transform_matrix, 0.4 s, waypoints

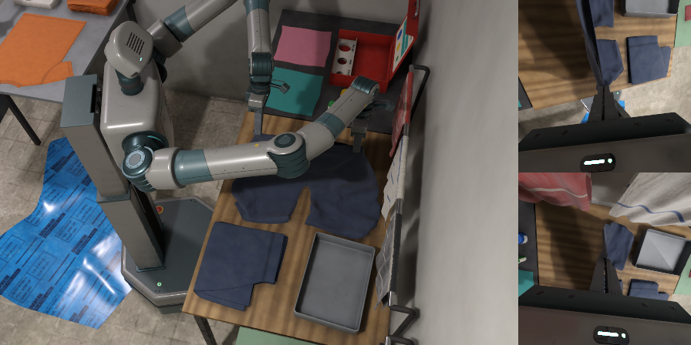R 754 -134 1114, 4 -10 -99, -35 -93 8, 3. L 432 -17 1117, -9 -24 -97, -33 -91 26, 2. Base. Camera 338 -1043 2436, 5 54 -84, 99 -12 -2
right matrix: 0.937 -0.346 0.038 0.754 -0.341 -0.935 -0.102 -0.134 0.071 0.083 -0.994 1.114; gripper: 0.003
left matrix: 0.939 -0.332 -0.089 0.432 -0.344 -0.907 -0.241 -0.017 -0.001 0.257 -0.966 1.117; gripper: 0.002
base: 0.000 0.000 0.000

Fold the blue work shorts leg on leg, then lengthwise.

right matrix: 0.936 -0.348 0.055 0.767 -0.339 -0.933 -0.123 -0.098 0.094 0.097 -0.991 1.077; gripper: 0.005
left matrix: 0.940 -0.323 -0.111 0.444 -0.341 -0.893 -0.294 0.020 -0.004 0.314 -0.949 1.079; gripper: 0.000
